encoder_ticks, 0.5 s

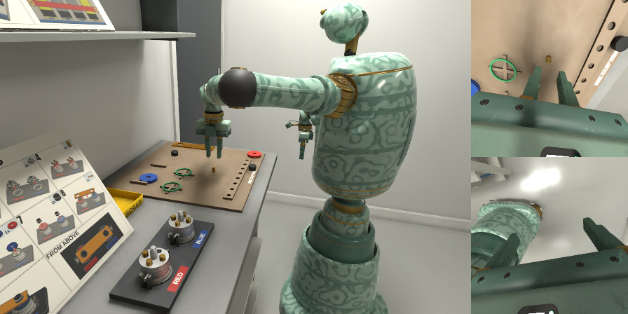R joints -8 13 5 135 122 162 97, 286 -295 767, 0 0 -100, 28 -96 0, 110. L joints 119 63 -119 117 121 -92 3, 435 306 933, -1 0 -100, -97 -25 1, 28. Torso joints 287. Base. Camera -86 1119 1331, 43 -81 -39, -88 -48 3
1963,2192,2111,3581,3440,3896,3148,110,3405,2760,697,3377,3424,1006,2087,28,287,0,0,2048

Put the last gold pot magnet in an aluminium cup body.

1963,2191,2111,3580,3441,3895,3148,110,3357,2742,697,3367,3371,1056,2082,28,287,0,0,2048
